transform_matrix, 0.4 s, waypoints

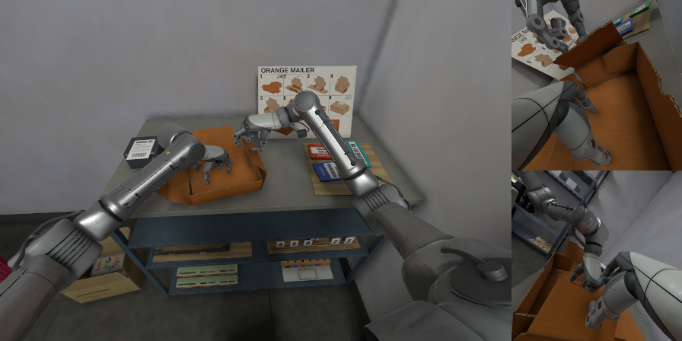R 679 -179 970, 13 40 -91, 27 87 42, 18, tips 16 27 122, 17 74 124, 7 47 81, -11 43 71. L 696 -83 858, 2 -1 -100, -38 93 -2, 52, tips 10 0 133, 15 -88 135, 7 -47 79, -11 -43 70. Base. Head -19 44. Camera 129 -25 1409, 69 -24 -69, -32 -95 0
right matrix: -0.953 0.272 0.130 0.679 0.302 0.865 0.401 -0.179 -0.004 0.421 -0.907 0.970; gripper: 0.018; thumb: 0.016 0.027 0.122; index: 0.017 0.074 0.124; middle: 0.007 0.047 0.081; ring: -0.011 0.043 0.071
left matrix: -0.926 -0.376 0.018 0.696 -0.377 0.926 -0.013 -0.083 -0.012 -0.018 -1.000 0.858; gripper: 0.052; thumb: 0.010 0.000 0.133; index: 0.015 -0.088 0.135; middle: 0.007 -0.047 0.079; ring: -0.011 -0.043 0.070
base: 0.000 0.000 0.000
head: -0.330 0.759

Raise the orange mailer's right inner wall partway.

right matrix: -0.854 0.479 0.202 0.688 0.520 0.786 0.335 -0.246 0.002 0.391 -0.920 0.960; thumb: 0.016 0.027 0.123; index: 0.017 0.073 0.123; middle: 0.007 0.047 0.082; ring: -0.011 0.043 0.072
left matrix: -0.928 -0.373 0.000 0.694 -0.373 0.928 -0.005 -0.084 0.002 -0.005 -1.000 0.839; gripper: 0.056; thumb: 0.010 -0.003 0.134; index: 0.016 -0.099 0.136; ring: -0.011 -0.043 0.069
head: -0.328 0.759
